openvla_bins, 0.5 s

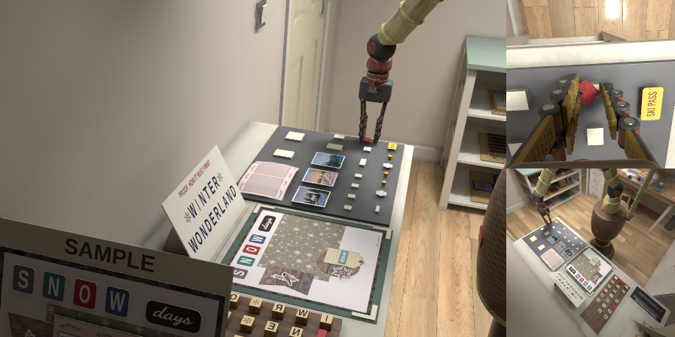R 359 -101 1762, -3 89 45, 95 16 -26, 26. Base. Camera 729, 4 -89 -45

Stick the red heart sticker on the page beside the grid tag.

129 108 118 128 128 129 43 128 128 128
